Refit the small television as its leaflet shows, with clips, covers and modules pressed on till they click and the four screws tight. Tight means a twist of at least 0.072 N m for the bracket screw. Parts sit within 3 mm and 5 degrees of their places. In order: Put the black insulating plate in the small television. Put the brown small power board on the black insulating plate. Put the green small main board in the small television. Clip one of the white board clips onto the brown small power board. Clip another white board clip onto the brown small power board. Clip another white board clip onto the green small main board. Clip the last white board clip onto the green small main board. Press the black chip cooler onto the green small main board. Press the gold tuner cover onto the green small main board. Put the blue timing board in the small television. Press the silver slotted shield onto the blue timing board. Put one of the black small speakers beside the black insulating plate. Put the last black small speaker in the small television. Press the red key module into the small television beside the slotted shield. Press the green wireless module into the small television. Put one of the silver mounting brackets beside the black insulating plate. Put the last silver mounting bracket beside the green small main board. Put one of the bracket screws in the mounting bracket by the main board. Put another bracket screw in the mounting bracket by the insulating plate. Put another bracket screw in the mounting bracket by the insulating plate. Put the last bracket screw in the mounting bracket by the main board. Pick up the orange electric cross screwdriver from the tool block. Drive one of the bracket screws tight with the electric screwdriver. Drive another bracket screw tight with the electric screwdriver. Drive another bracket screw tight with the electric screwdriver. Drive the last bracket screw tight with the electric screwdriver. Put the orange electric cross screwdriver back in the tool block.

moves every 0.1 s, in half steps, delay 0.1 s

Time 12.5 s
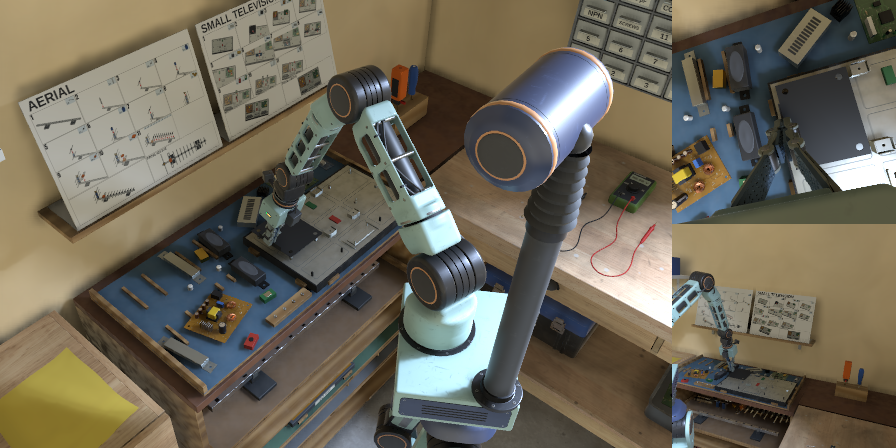C542 R462805568475594522566500575000e512665518

R500516500
R500518500
R500518500
R500516500
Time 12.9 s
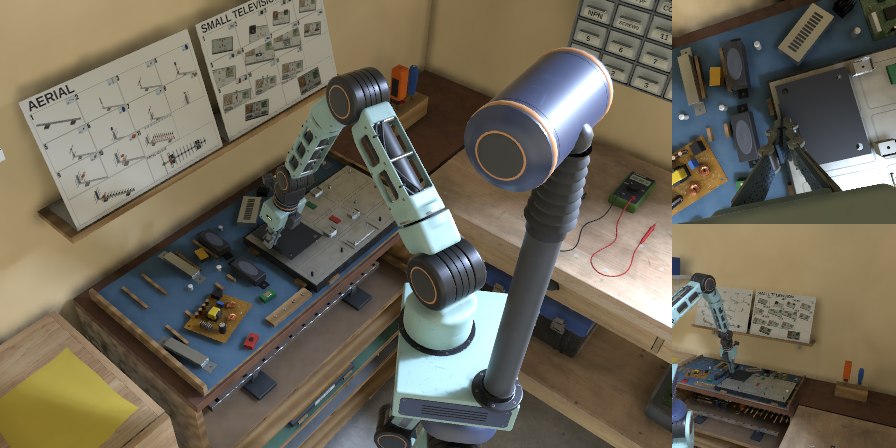C542 R462808568475594522565500576000e512667520

R500516500
R501516499
R501518499
hold
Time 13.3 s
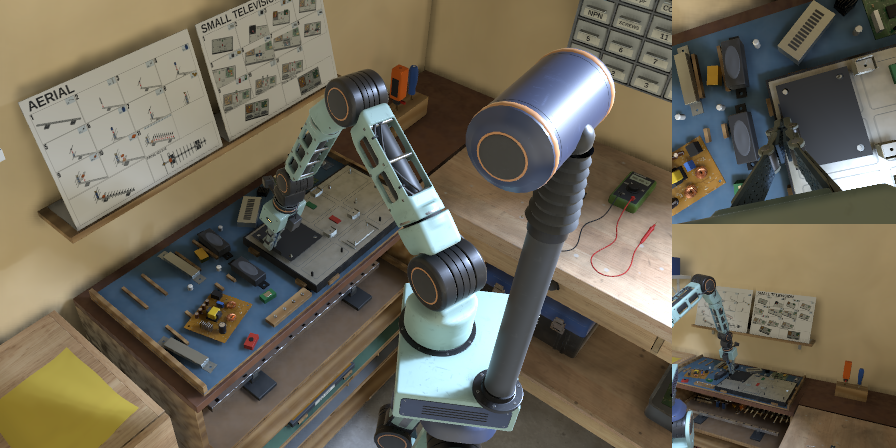C542 R462810569475594522565499576000e511668520

hold
hold
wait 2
R501504499
R501490499
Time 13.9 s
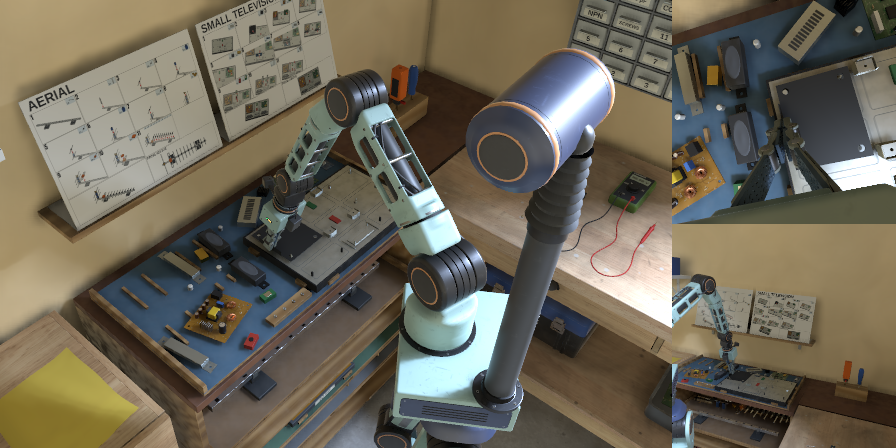C542 R462810568475594522565499576000e511668520

R501480499
R500474500
R500482500
R500490500
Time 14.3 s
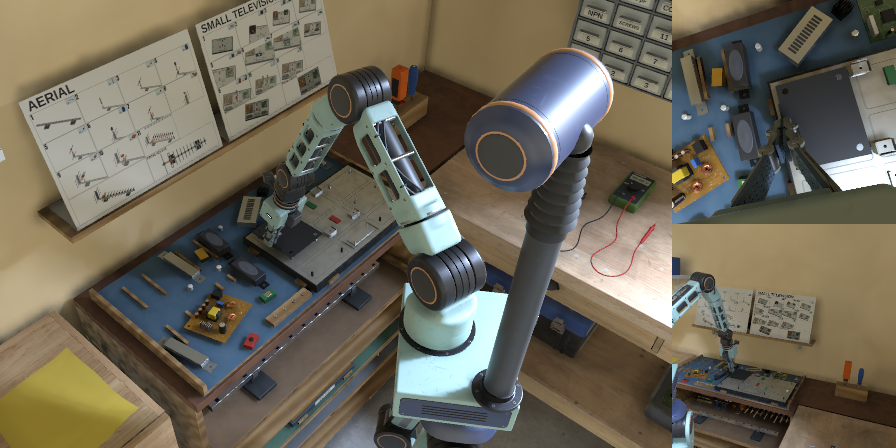C542 R462806568474594522565500576000e513666519

hold
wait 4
R499502501
R499506501
R500512500
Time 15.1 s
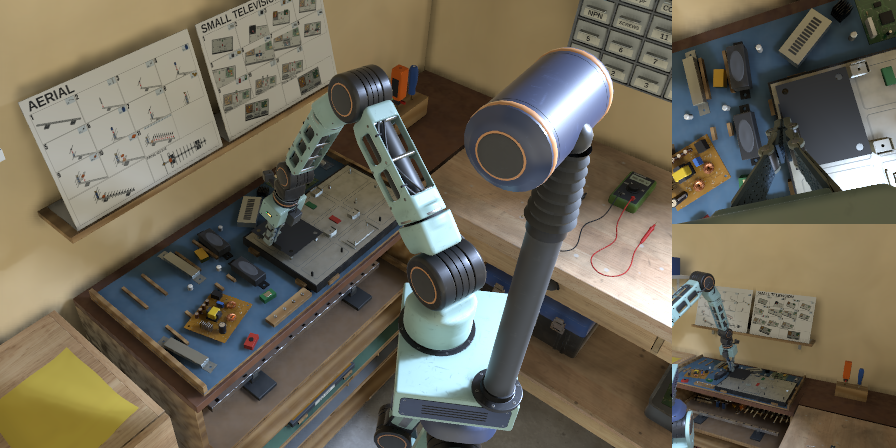C542 R462805568475594522565500576000e513665518

R500516500
R500518500
R500518500
R500518500
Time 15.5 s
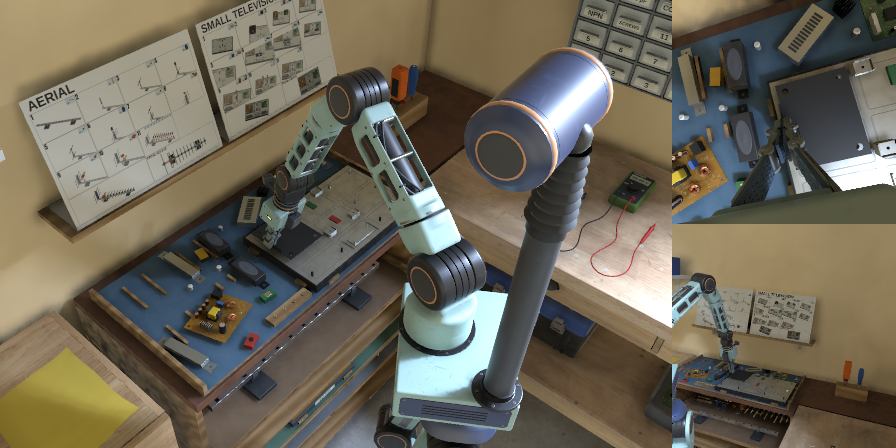C542 R462808569475594522565500576000e512667520

R500516500
R500516500
R503516500500502503500
R503514500
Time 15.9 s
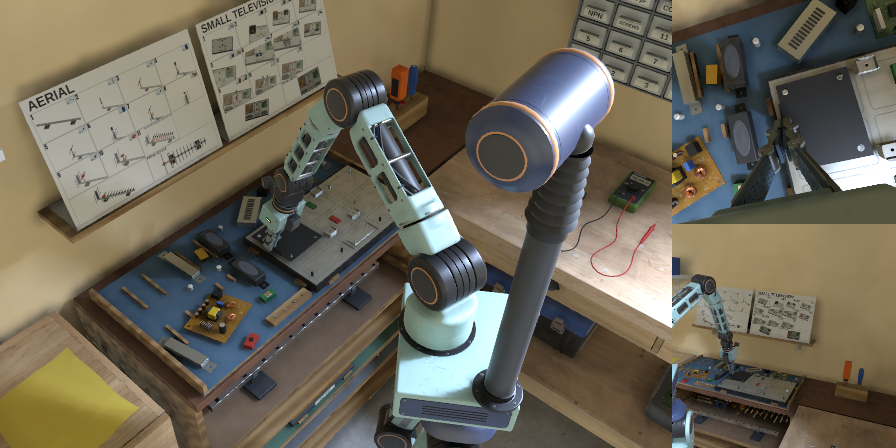C542 R462810569476595522565499576000e510669520

hold
hold
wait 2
R503498500
R503486500
